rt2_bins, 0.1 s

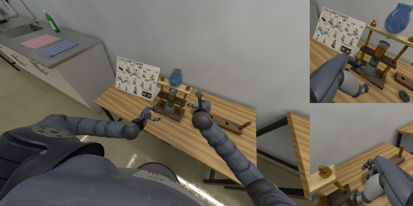R 549 -69 960, 59 46 -67, 60 -80 -1, 48, tips 15 3 125, 15 90 125, 6 43 74, -10 40 66, -22 39 60. L 421 121 912, 47 -61 -64, -79 -62 0, 37, tips 15 -21 124, 24 -73 126, 6 -73 125, -10 -40 66, -22 -39 59. Base. Camera 119 26 1453, 56 21 -80, 35 -94 0

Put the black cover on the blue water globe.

0 124 120 111 127 126 119 127 128 128 128 128 128 128 128 128 128 128 128 128 128 128 128 128 128 128 128 128 128 155 128 128 128 128 128 128 128 128 128 128 128 128 128 128 128 128 128 128
